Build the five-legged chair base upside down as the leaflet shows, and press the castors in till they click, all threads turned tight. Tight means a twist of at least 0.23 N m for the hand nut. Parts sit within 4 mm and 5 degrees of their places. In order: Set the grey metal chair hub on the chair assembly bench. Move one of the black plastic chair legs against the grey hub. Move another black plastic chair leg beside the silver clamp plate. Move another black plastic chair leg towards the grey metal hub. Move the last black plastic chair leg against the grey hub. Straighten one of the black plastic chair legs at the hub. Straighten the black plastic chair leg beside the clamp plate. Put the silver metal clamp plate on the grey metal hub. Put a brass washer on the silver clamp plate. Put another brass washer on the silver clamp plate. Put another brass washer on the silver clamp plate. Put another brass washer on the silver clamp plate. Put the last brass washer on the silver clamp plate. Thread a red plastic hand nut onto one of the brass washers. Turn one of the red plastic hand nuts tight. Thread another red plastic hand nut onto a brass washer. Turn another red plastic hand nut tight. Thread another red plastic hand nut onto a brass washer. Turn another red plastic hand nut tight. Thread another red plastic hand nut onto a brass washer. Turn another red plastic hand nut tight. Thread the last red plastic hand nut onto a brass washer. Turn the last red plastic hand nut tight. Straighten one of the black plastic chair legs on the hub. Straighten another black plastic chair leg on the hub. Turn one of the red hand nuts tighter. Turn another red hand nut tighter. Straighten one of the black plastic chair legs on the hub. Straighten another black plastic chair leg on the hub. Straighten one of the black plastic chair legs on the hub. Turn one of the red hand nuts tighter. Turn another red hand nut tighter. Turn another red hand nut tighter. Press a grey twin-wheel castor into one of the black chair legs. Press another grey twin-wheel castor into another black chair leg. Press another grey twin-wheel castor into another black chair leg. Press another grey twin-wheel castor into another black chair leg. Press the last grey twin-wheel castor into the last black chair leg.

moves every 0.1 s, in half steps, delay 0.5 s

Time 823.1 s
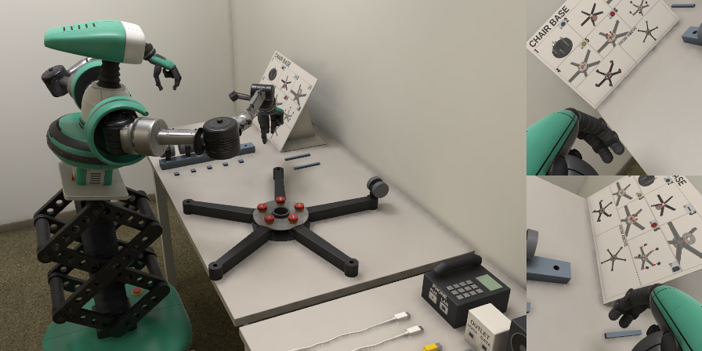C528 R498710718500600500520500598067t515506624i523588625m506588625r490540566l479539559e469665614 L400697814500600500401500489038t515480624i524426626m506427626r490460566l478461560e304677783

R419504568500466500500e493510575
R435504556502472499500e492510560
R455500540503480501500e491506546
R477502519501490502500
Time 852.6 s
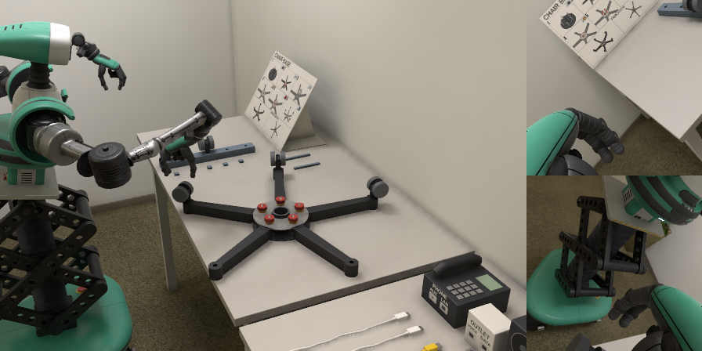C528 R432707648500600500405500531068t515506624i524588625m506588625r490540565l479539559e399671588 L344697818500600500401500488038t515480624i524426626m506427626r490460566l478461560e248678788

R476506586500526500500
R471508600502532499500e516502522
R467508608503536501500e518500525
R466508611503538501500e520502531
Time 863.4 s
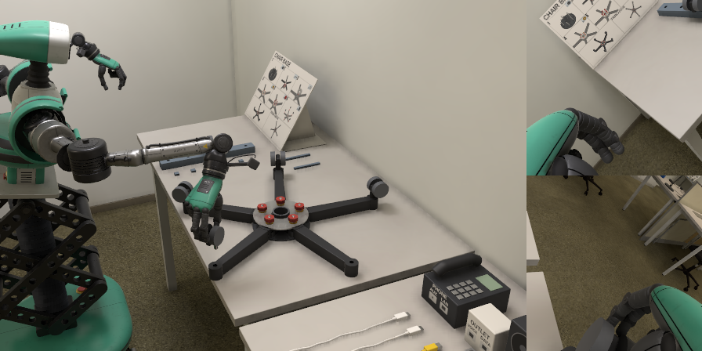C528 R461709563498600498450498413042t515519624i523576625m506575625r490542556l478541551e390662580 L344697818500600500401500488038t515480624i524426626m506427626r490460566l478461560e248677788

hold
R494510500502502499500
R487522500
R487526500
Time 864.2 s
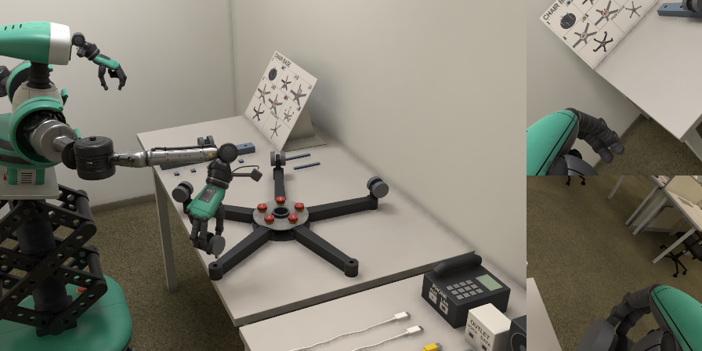C528 R461713560498600498442497418042t515519624i523576625m506575625r490542556l478541551e391662581 L345697818500600500401500488038t515480624i524426626m506427626r490460566l478461560e248677788

R500510500
R498506501502500499500
R500502500
hold
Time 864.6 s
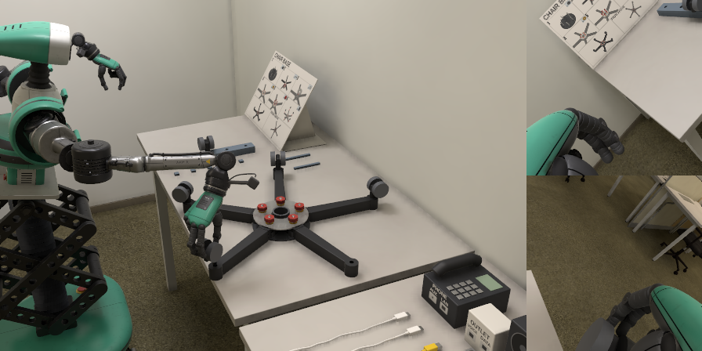C528 R459718560498600498442498419042t515519624i523576625m506575625r490542556l478541551e390664580 L345697818500600500401500488038t515480624i524426626m506427626r490460566l478461560e248677788

hold
R497502499502500499500
R497508499506500498500t503532490i499485497m499484495r500501500l500500501
R497510499t505544482i499478494m499478492
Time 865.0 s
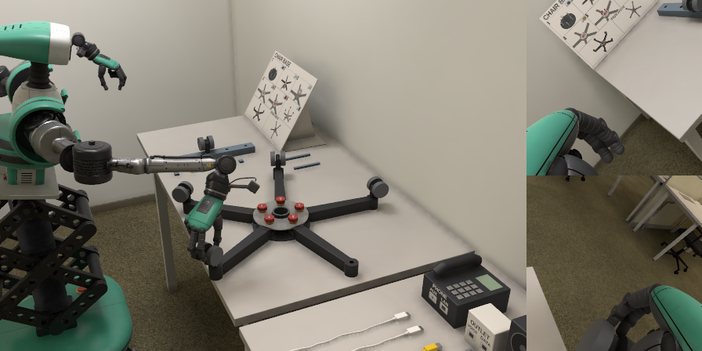C528 R459720560498600499442498419042t515519624i523576625m506575625r490542556l478541551e390664580 L345697818500600500401500488038t515480624i524426626m506427626r490460566l478461560e248677788

R499510498t505544481i498477494m499477492
R500512500t505545481i498476494m500476492l501500500
R500514500
R500514500t504544481m500476491
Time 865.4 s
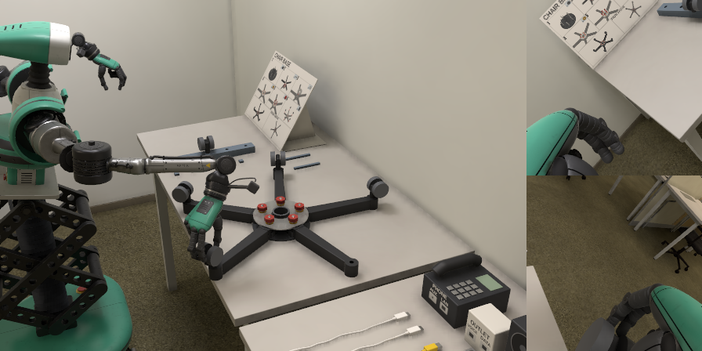C528 R459720560499600500442499419042t515519624i523576625m506575625r490542556l478541551e390665580 L345697818500600500401500488038t515480624i524426626m506427626r490460566l478461560e248677788

R500520500
R500528500
R500532500
R500532500501498502500
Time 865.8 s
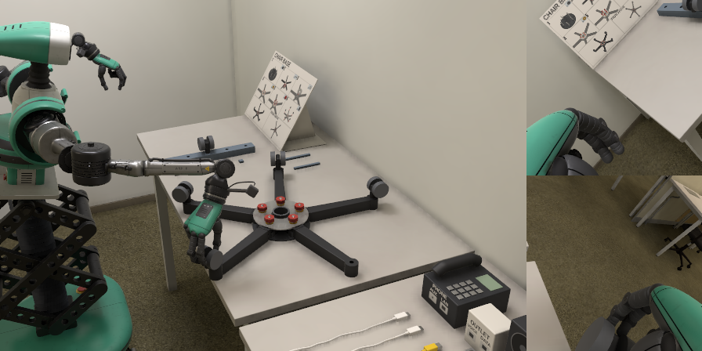C528 R459723560499600501442501419040t516521624i524576625m505575625r490543556l478542552e390665580 L344697818500600500401500488038t515480624i524426626m506427626r490460566l478461560e248677788

hold
hold
hold
hold
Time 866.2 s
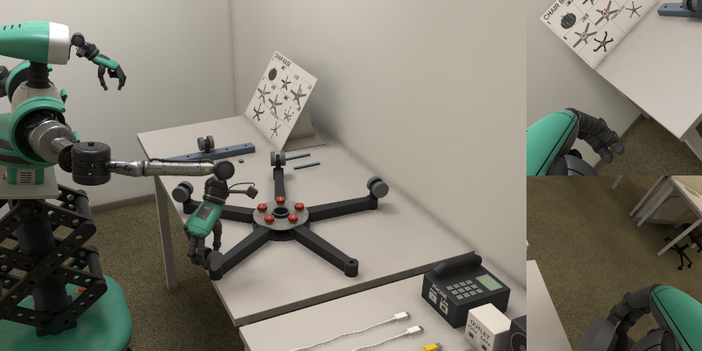C528 R459724560500600501442501419040t517521624i524576625m506575625r490543556l478542551e390665580 L344697819500600500401500488038t515480624i524426626m506427626r490460566l478461560e248677788

R501518497
R501504497
R501498497
R500494500
R498492501
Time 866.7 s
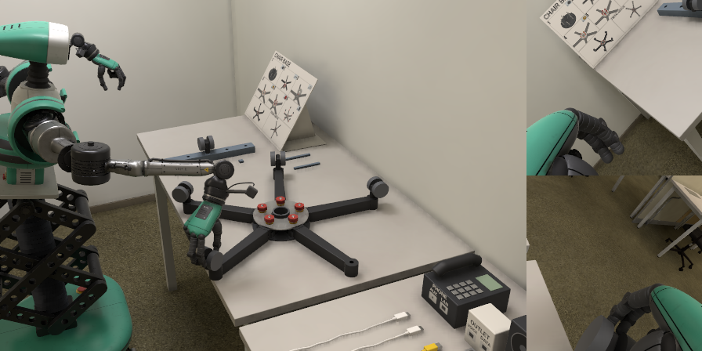C528 R459724560500600500442501418040t517521624i524576625m507576625r490543556l478542551e390666580 L344697819500600500401500488038t515480624i524426626m506427626r490460566l478461560e248677788

R498490501
hold
hold
hold
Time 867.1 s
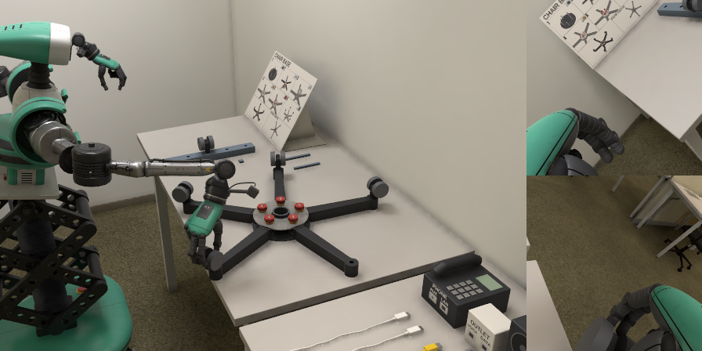C528 R459723560499600501443500418040t517521624i524576625m506575625r490543556l478542551e390666580 L345697818500600500401500488038t515480624i524426626m506427626r490460566l478461560e248678788

R498498501t501524494i499487498m500488497
R498502501t500501500i500501500m500499500
R498502501t500499500m500501500
Rt500499500i500502500m500502500
Rt500499500i500502500m500502500
Rt500499499i500503500m500502500
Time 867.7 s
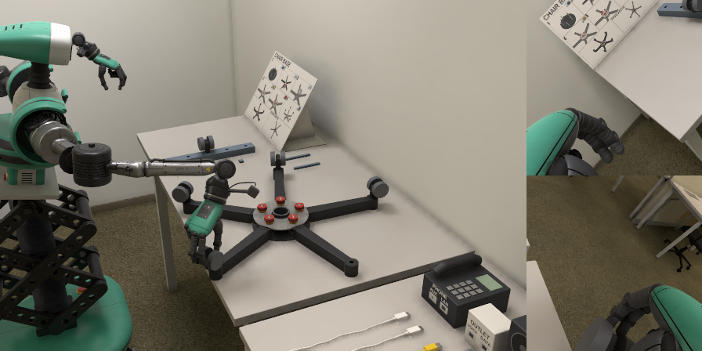C528 R459723560499600501443500418040t517520624i524575625m506575625r490543556l478542551e390665580 L345697818500600500401500488038t515480624i524426626m506427626r490460566l478461560e248678788

Rt499491499i500508500m500508500r500499502l500499501
R499498498t498488500i500512500m500513500r501497504l501497503
R499482498i500508500m500509500r500498506l501498505
R500464500t499496500i500502500m500503500r500499504
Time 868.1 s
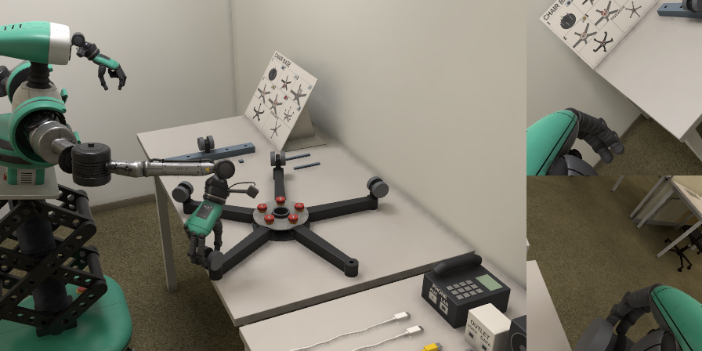C528 R459723560499600501443500418045t517517625i524577626m507577625r490543556l478542551e390665580 L344697818500600500401500488038t515480624i524426626m506427626r490460566l478461560e248677788

R500444500i500498500m500499500l500500503
R500434500497500499500r500500502e499480498
R500436500r500500502l500500502e498478501
R499448503r500500502
R500472500r500500502l500500502
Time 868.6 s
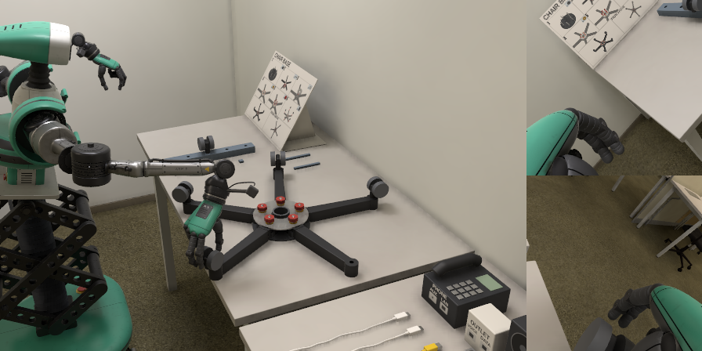C528 R459723560499600501443501418066t516508624i524588626m507588625r490541559l479539554e389665579 L344697818500600500401500488038t515480624i524426626m506427626r490460566l478461560e248677788

Rr500500502
R499500498
hold
R501500504500498500500
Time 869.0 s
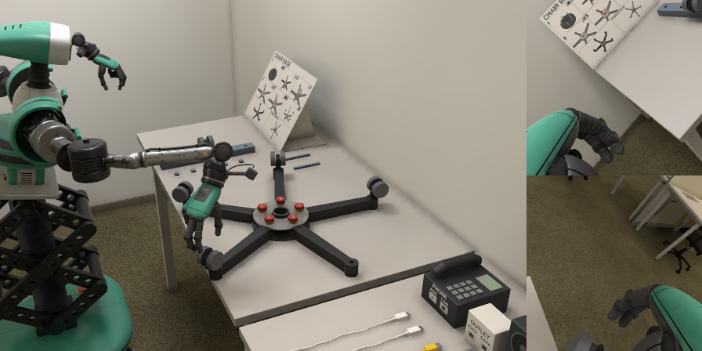C528 R459710560500600501443501418067t515506624i524587626m507588625r490540564l478539558e389662579 L344697818500600500401500488038t515480624i524426626m506427626r490460566l478461560e248677788

R512500526500486500500
R527500550500470500500
R541500577500456500500e515490512
R550500595500446500500e520484518
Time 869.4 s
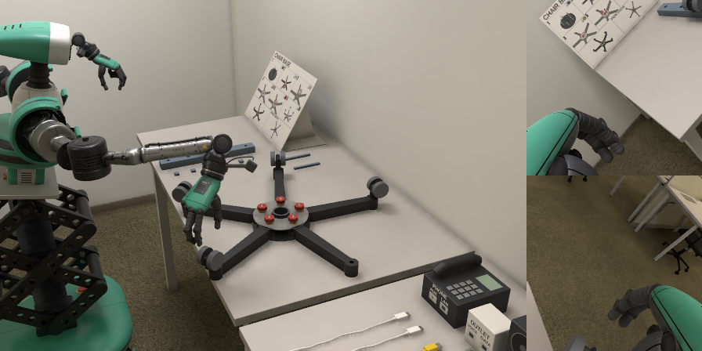C528 R459706560500600501443500418067t515506624i524587626m507588625r490540566l478539560e389661579 L345697818500600500401500488038t515480624i524426626m506427626r490460566l478461560e248677788

R554498601500442500500e522484524
R555498603500440500500e524486525
R555500603500440500500
R555500603500442500500
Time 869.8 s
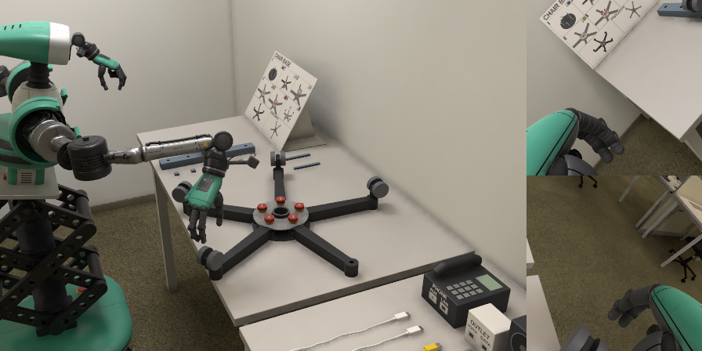C528 R462706565500600501452500412067t515506624i524587626m507588625r490540566l478539560e390661580 L344697818500600500401500488038t515480624i524426626m506427626r490460566l478461560e248677788

R555498603502442499500
R553500604502440499500
R552500602502440499500
R554500601502440499500e529488543
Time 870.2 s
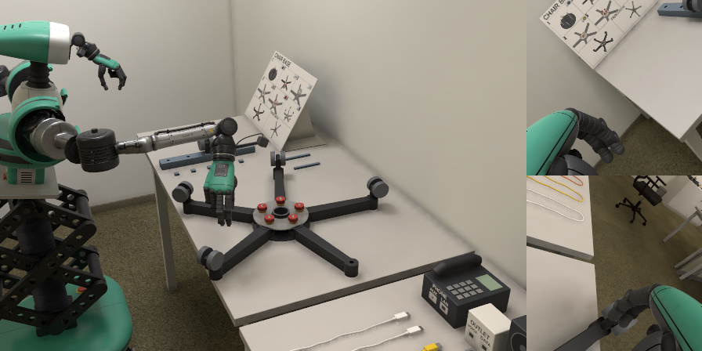C528 R473706585499600500491500400067t515506624i524587626m507588625r490540566l478539560e394658585 L344697818500600500401500488038t515480624i524426626m506427626r490460566l478461560e248677788

R554498601501442497500
R554498601501442497500
R549500604499440498500
R544500607500436500500
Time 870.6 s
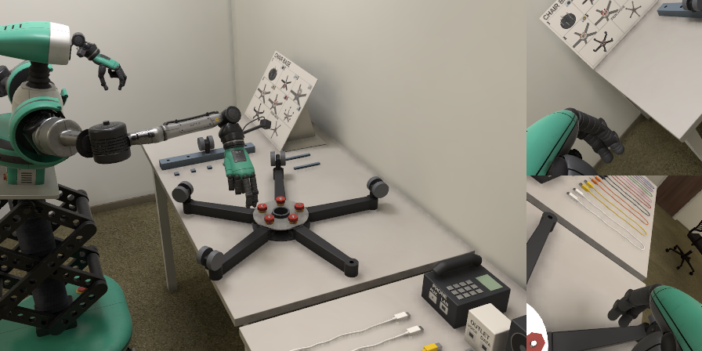C528 R483706604499600500528500404067t515506624i524587626m507588625r490540566l478539560e400656592 L345697818500600500401500488038t515480624i524426626m506427626r490460566l478461560e248677788

R532500610502434499500
R522498611501430497500e512500532
R505498613501428497500e509500524
R490496612501426497500e506504517
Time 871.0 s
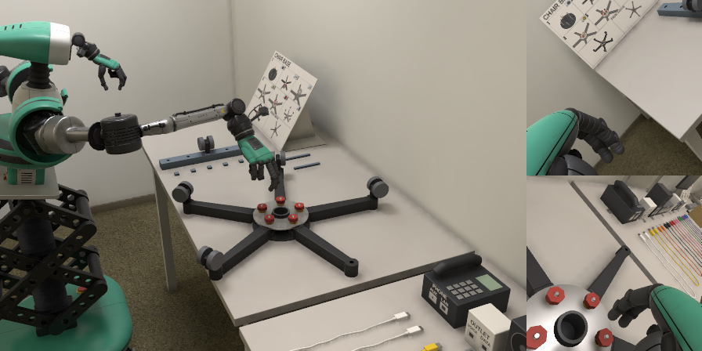C528 R497706628498600500570501428067t515506624i524587626m507588625r490540566l478539560e406655602 L345697818500600500401500488038t515480624i524426626m506427626r490460566l478461560e248677788

R474500610502426499500e507508512
R462496606502428499500e502508506
R445500599502430499500e503508501
R436498594502432499500
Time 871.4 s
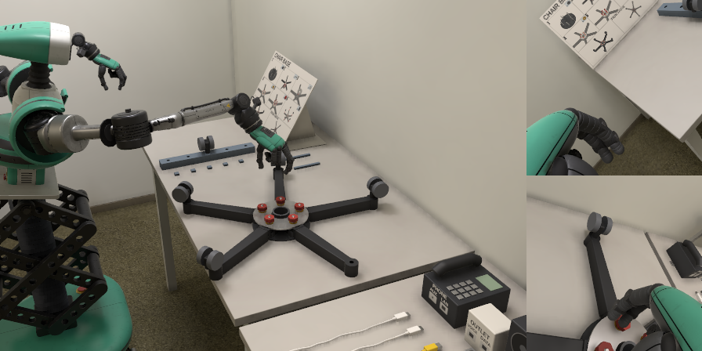C528 R504707651498600499595501469067t515506624i524587626m507588625r490540566l478539560e410655611 L345697818500600500401500488038t515480624i524426626m506427626r490460566l478461560e248677788

R428496588502436499500
R422498584503438501500
R420498583503438501500
R420498583501438502500e505506519
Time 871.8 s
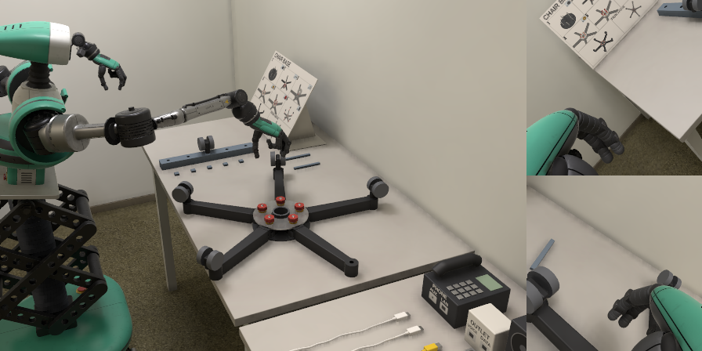C528 R500706675499600498598501522067t515506624i524587626m507588625r490540566l478539560e412656615 L345697818500600500401500488038t515480624i524426626m506427626r490460566l478461560e248677788

R420498583500438500500e509506531
R422498584500438500500e510512539
R420502583501438502500e511516547
R422498582501438502500e510514556
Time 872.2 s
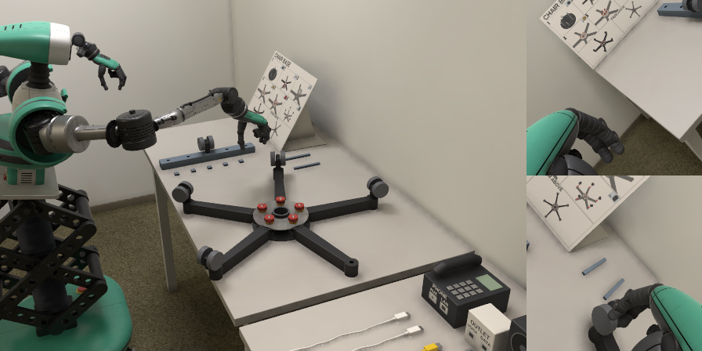C528 R488706692501600498580501560067t515506624i524587626m507588625r490540566l478539560e412658615 L344697818500600500401500488038t515480624i524426626m506427626r490460566l478461560e248677788

R422498582501438502500e506514564
R422502584501438502500e504516575
R426508583500440500500e500516581
R437518577500444500500e495520585
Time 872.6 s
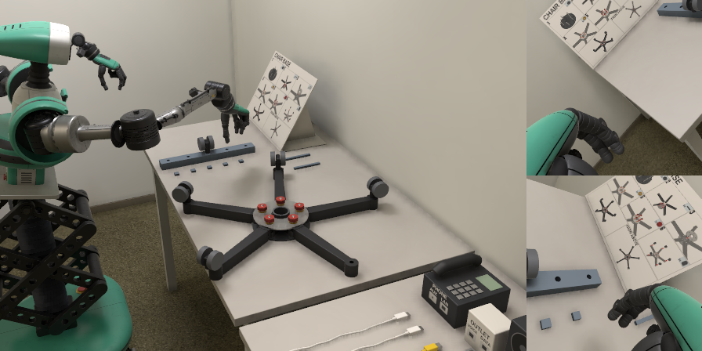C528 R469706712501600498540501592067t515506624i524587626m507588625r490540566l478539560e414660621 L344697818500600500401500488038t515480624i524426626m506427626r490460566l478461560e248677788

R459528558502460499500
R483536536503476501500
R497526514500488500500
R499510503500496500500
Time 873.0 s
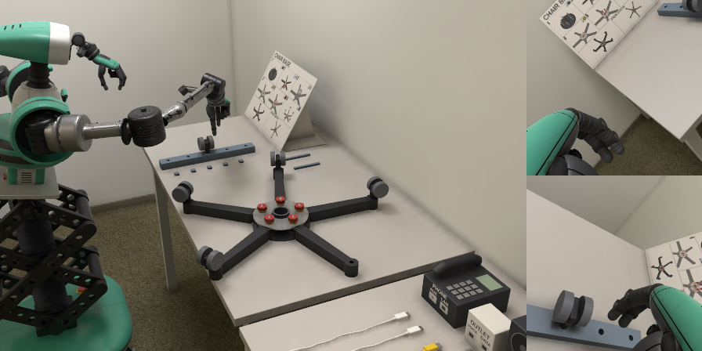C528 R455706728501600499501501600067t515506624i524587626m507588625r490540566l478539560e415663635 L345697818500600500401500488038t515480624i524426626m506427626r490460566l478461560e248677788

hold
hold
R504520499
R503542497501502502500
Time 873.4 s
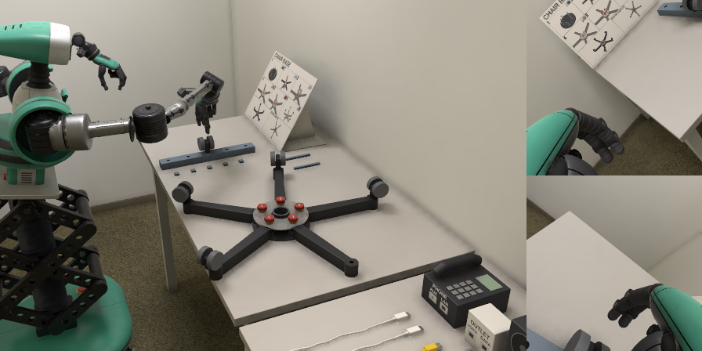C528 R444711743501600500466501594067t515506624i524587626m507588625r490540566l478539560e414668649 L344697819500600500401500488038t515480624i524426626m506427626r490460566l478461560e248677788

R503548497
R501540497
R500534500
R500528500
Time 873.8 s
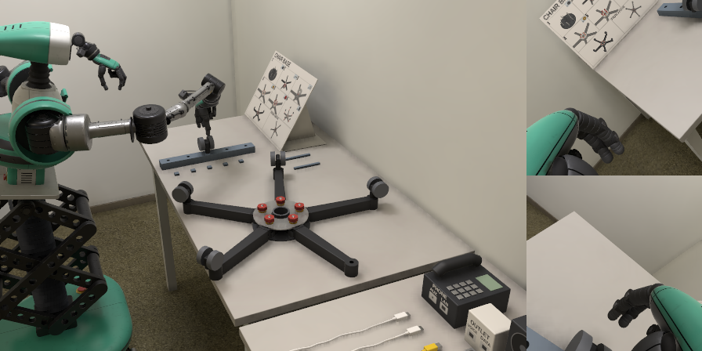C528 R443713744501600500463500593067t515506624i524587626m507588625r490540566l478539560e414669650 L344697818500600500401500488038t515480624i524426626m506427626r490460566l478461560e248677788

R500516500
R500506500
hold
hold
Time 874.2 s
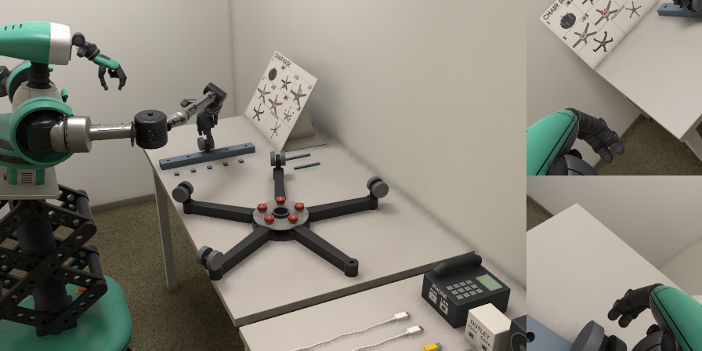C528 R444721743500600500464500593067t515506624i524587626m507588625r490540566l478539560e414673650 L345697818500600500401500488038t515480624i524426626m506427626r490460566l478461560e248677788

Rt500506500i500496500m500495500
hold
Rt500506500i500496500m500495500
Rt500505500i500496500m500495500
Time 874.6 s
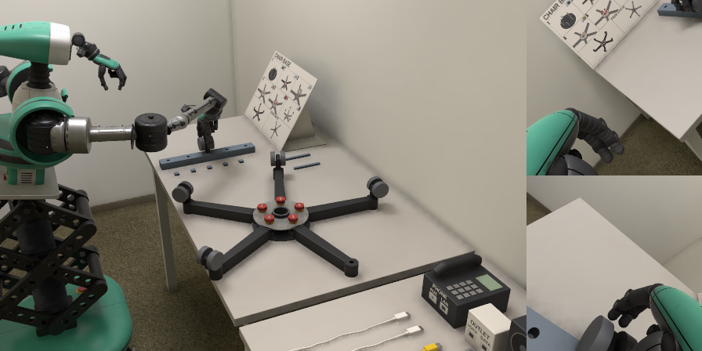C528 R444726743500600500464500593067t515506624i524587626m507588625r490540566l478539560e414675650 L344697818500600500401500488038t515480624i524426626m506427626r490460566l478461560e248677788

Rt500505500i500495500m500495500
Ri500495500m500495500
Rt500504501i500495500m500495500
Ri500499500m500500499
Rt500504500m500501500
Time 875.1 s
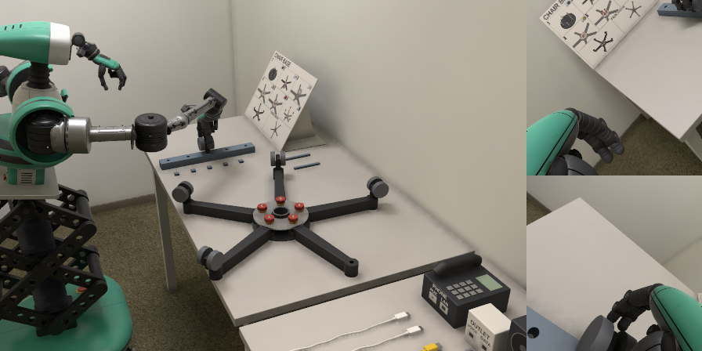C528 R444726743500600500464500593056t515512624i524583626m507582625r490540566l478539560e414675650 L345697818500600500401500488038t515480624i524426626m506427626r490460566l478461560e248677788

Rt499505500
Rt499505500
Rt500501500i499498500m500499500
Rt501507498i499494499m500494498r500500499l501500499
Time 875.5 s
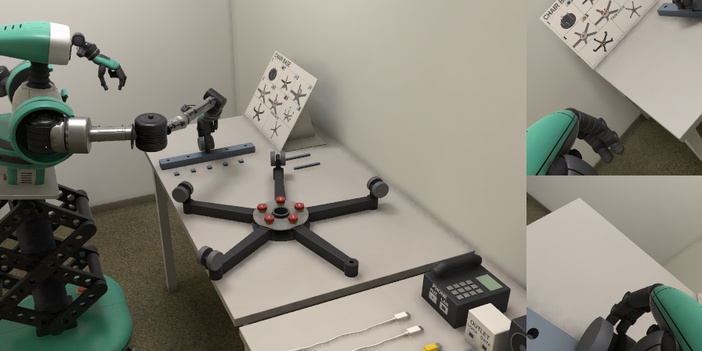C528 R444726743500600500464500593047t515516624i524578626m507578626r490540566l478539560e414675650 L344697818500600500401500488038t515480624i524426626m506427626r490460566l478461560e248677788

Rt501515497i499490499m499491498r500500497l501500497
Rt502520495i499489498m499489497
Rr500500497l501500497
Ri499489498m500489498r500500497l501501497
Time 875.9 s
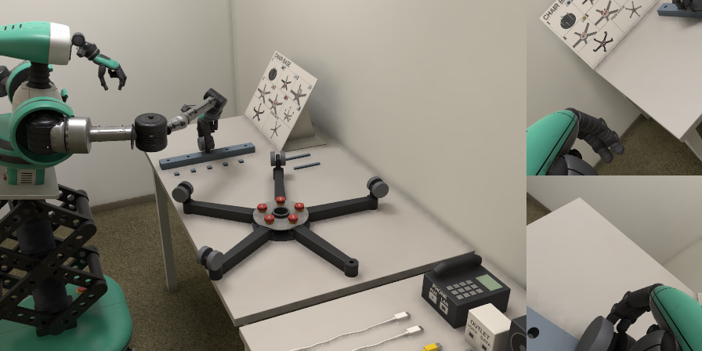C528 R444726743500600500464500593045t515520625i524579626m507580626r490540566l478539560e414675650 L345697818500600500401500488038t515480624i524426626m506427626r490460566l478461560e248677788

Rt501519495r500500497
Rr500500497l500500498
Rr500501497l500500498
hold
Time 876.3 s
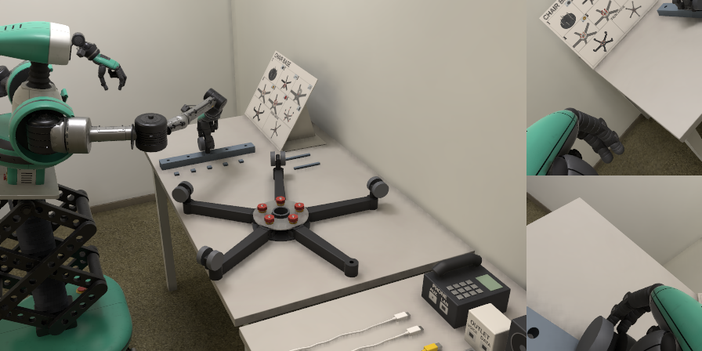C528 R444726743500600500464500593041t515522624i523577625m506578625r490540563l479539557e414675650 L344697818500600500401500488038t515480624i524426626m506427626r490460566l478461560e248677788

hold
Rr500501498l500501499
hold
R499494498
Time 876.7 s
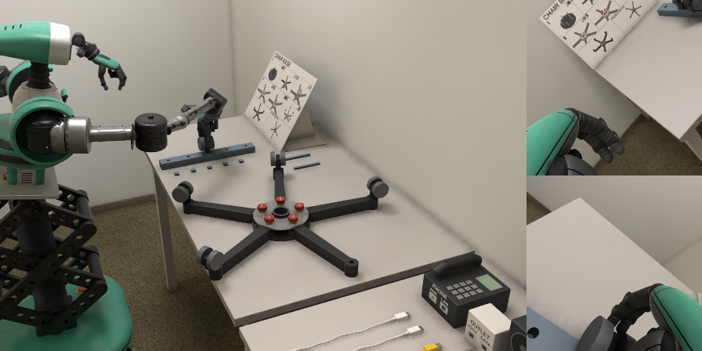C528 R444726743500600500464500593041t515522624i523577625m507578625r490540560l479540554e414675650 L344697818500600500401500488038t515480624i524426626m506427626r490460566l478461560e248677788

R499482498i500490499r499501499l500501499e502484499
R500472500
R500468500
R497462499
R499444498
R499436498
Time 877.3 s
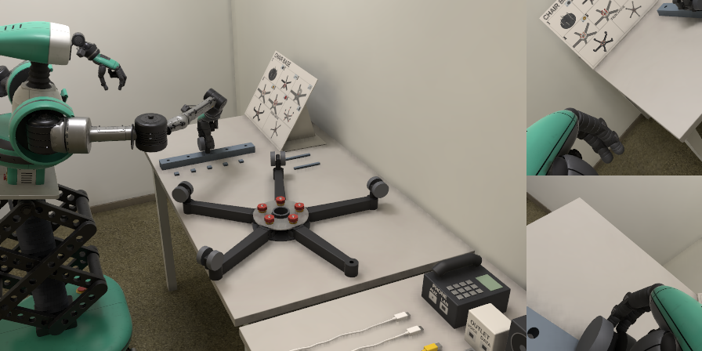C528 R444726743500600500464500593041t515522624i523576625m507578625r490542557l479541552e414675650 L345697818500600500401500488038t515480624i524426626m506427626r490460566l478461560e248677788

R500440500
R498458501
hold
R500496500
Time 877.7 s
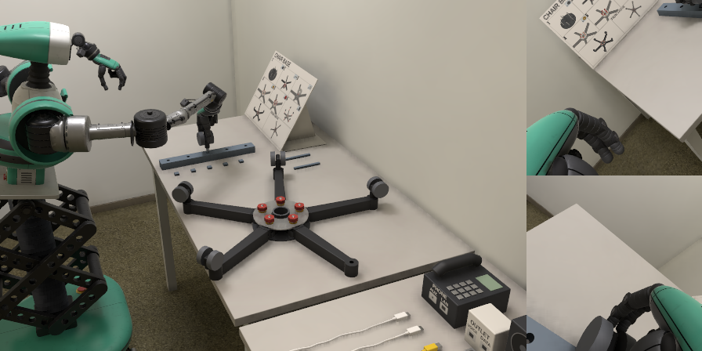C528 R444719743500600500464500593040t515522624i523576625m507578625r490542556l478542551e414672650 L344697818500600500401500488038t515480624i524426626m506427626r490460566l478461560e248677788

hold
hold
B502499500
B506495500
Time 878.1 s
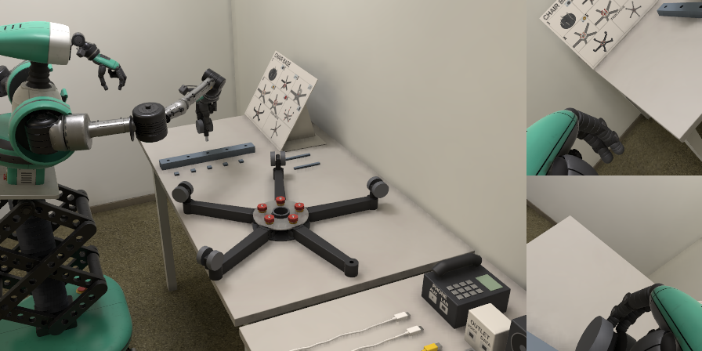C528 R444708743500600500464500593040t515522624i523576625m507578625r490542556l478542551e414667650 L344697818500600500401500488038t515480624i524426626m506427626r490460566l478461560e248677788

B513489500
B520483500
B526477500
B530473500
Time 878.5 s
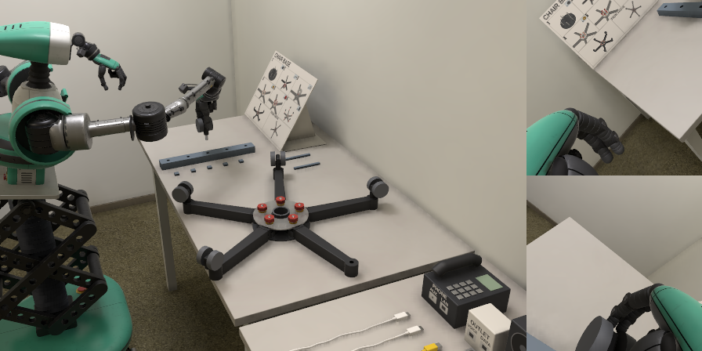C528 R444707743500600500464500593040t515522624i523576625m507578625r490542556l478542551e414667650 L345697818500600500401500488038t515480624i524426626m506427626r490460566l478461560e248677788

B534470500
B538468500
B539466500
B539466500
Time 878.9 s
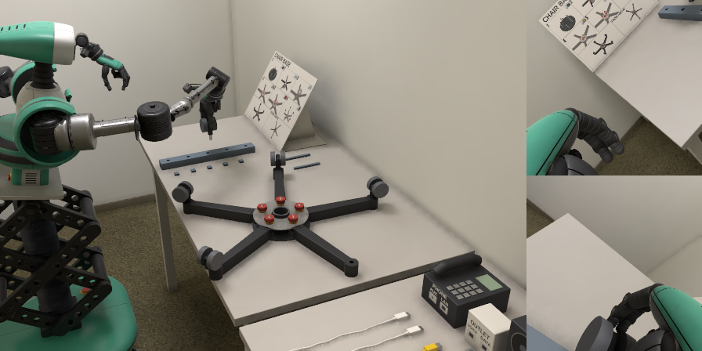C528 R449707742500600500464500593040t515522624i523576625m507578625r490542556l478542551e420667648 L350697817500600500401500488038t515480624i524426626m506427626r490460566l478461560e254677786

Ri500492499m498488497r500501499 B538467500
R497496499 B535470500
B531473500
B526478500
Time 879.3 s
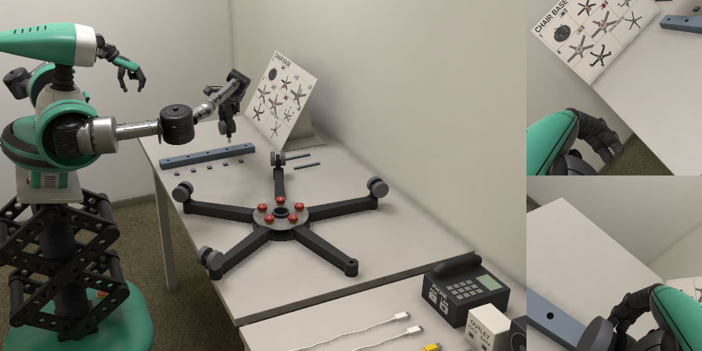C528 R467707735500600500464500593040t515522624i523576625m507578625r490542556l478542551e438667642 L368697810500600500401500488038t515480624i524426626m506427626r490460566l478461560e272677779

B520483500
B513488500
B507494500
hold
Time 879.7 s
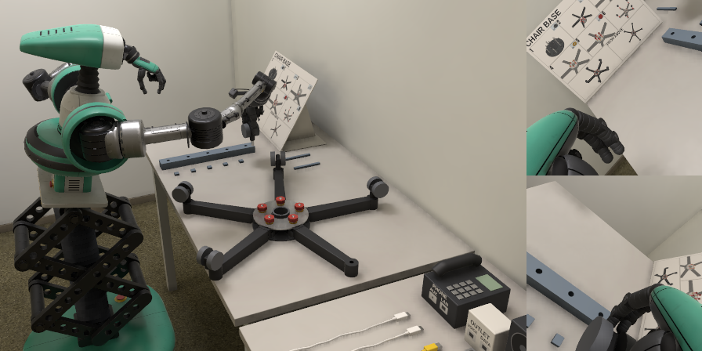C528 R486707729500600500464500593041t515522624i523576626m506578625r490543556l478542551e458667635 L386697804500600500401500488038t515480624i524426626m506427626r490460566l478461560e292677772

hold
hold
hold
hold
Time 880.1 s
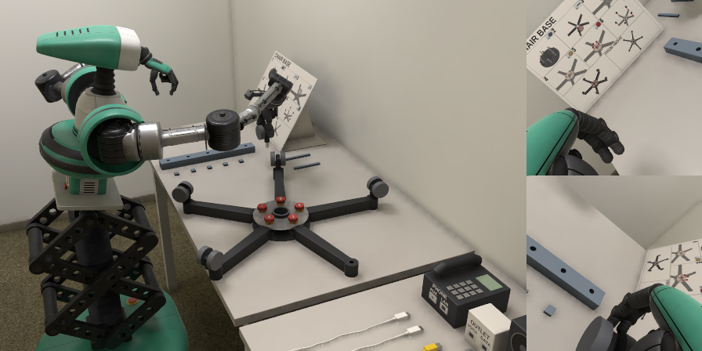C528 R499708724500600500464500593041t515522624i523576626m506578625r490543556l478542551e469667631 L400697799499600500401499488038t515480624i524426626m506427626r490460566l478461560e303677769

hold
hold
R500474494500504500500
R505448483500508500500
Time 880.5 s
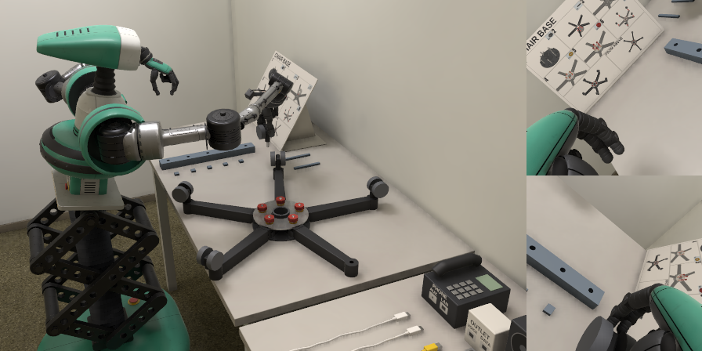C528 R499707724500600500464500593041t515522624i523576626m506578625r490543556l478542551e469667631 L400697799500600500401500488038t515480624i524426626m506427626r490460566l478461560e304677768

R512428464500516500500
R518428444500526500500
R527450422500540500500e504472407
R533480405500548500500e497480386
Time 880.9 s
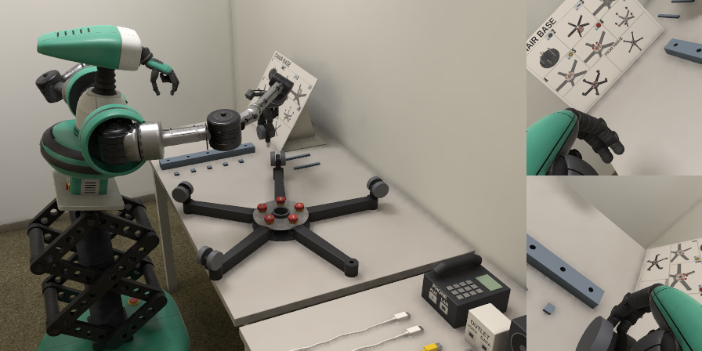C528 R499707724500600500464500593041t515522624i523576626m506578625r490543556l478542551e469667631 L400697799500600500401500488038t515480624i524426626m506427626r490460566l478461560e304677769

R536496395501552502500e489490383
R534496396503554501500e480490388
R534500396500554500500
R535498398500552500500
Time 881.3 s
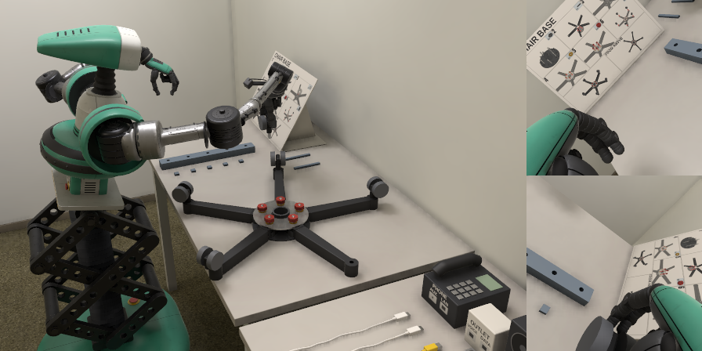C528 R501697719500600500472500596041t515522624i523576626m506578625r490543556l478542551e470661623 L400697799500600500401500488038t515480624i524426626m506427626r490460566l478461560e304677769

R535498398500552500500
R537498397500552500500
R537498397500552500500
R537498397500552500500e463498441
